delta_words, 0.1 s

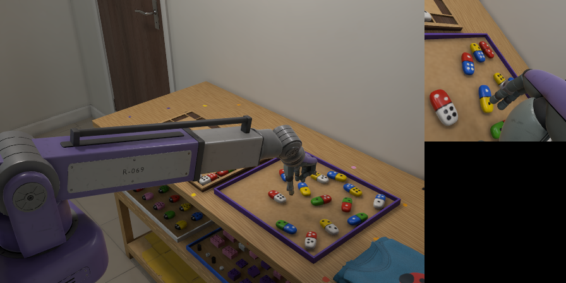R 193 801 1145, 3 100 -1, 49 -1 87, 55, tips 15 13 122, 24 82 123, 7 83 123, -8 31 78, -18 33 70. Base. Camera 883, -3 49 87, 100 6 0

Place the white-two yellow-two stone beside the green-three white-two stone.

R right 37 down 8 near 55 cw 17 tipleft 1t500500500i500500500m500500500r500500500l500500501 B500500500
